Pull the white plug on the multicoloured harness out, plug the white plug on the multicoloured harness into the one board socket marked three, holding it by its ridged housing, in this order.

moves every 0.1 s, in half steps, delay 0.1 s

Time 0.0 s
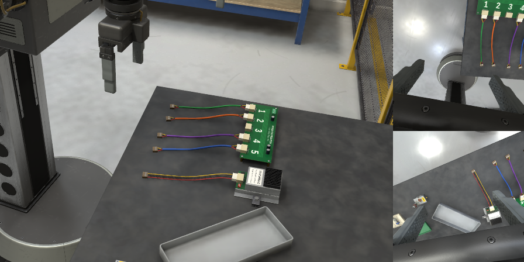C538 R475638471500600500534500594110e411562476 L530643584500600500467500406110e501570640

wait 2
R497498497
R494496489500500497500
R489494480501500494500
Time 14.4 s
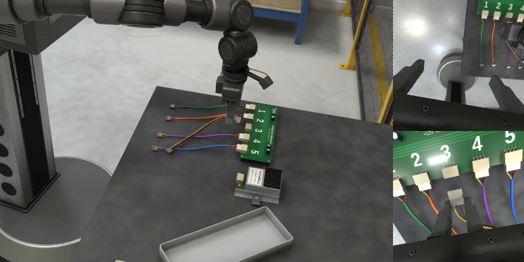C538 R538710535502600499481500402020e479623519 L530643584500600500466500406110e501570640

R509524498
hold
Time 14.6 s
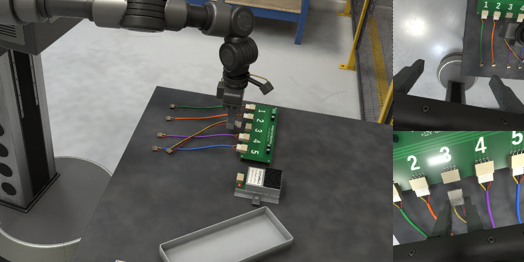C538 R539713535502600499481500402020e480625520 L530643584500600500466500406110e501570640

R503502500
hold
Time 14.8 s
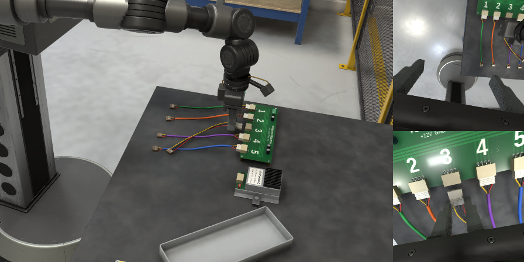C538 R539713535503600499481500402020e480625521 L530643584500600500466500406110e501570640

hold
hold
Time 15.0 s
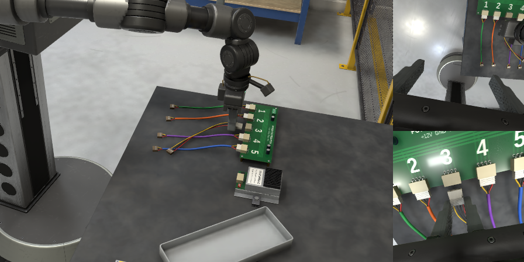C538 R539713535503600499481500402020e480625521 L530643584500600500466500406110e501570640

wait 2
R497502500
hold
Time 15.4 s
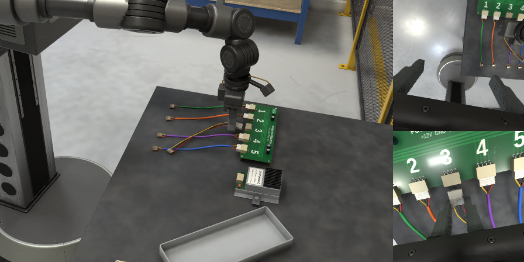C538 R539713535503600499481500402020e480625520 L530643584500600500466500406110e501570640

hold
hold
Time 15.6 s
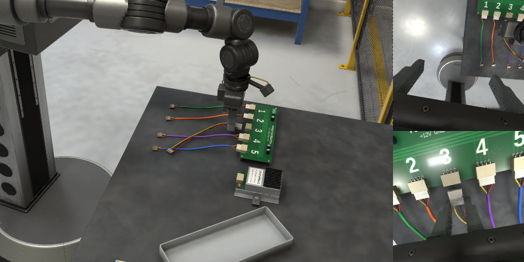C538 R539714535503600499481500402020e480626520 L530643584500600500466500406110e501570640

hold
R507498499
